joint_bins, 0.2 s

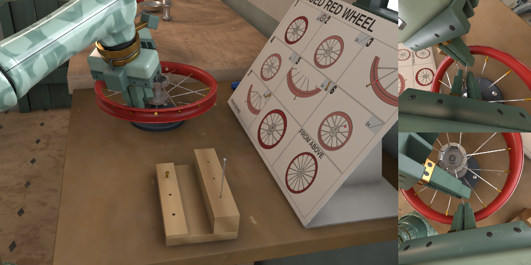R joints 92 -4 -69 70 -136 105 131, 540 131 76, 3 34 -94, 100 -7 0, 3. L joints 87 63 -76 124 -128 58 117, 543 167 80, 52 -50 -69, -71 20 -68, 10. Torso joints 223. Base. Camera 806 -489 406, -19 84 -50, 97 24 3

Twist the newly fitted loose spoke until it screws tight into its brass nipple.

128 128 128 128 128 128 128 0 145 111 125 102 160 172 115 24 128 128 128 128
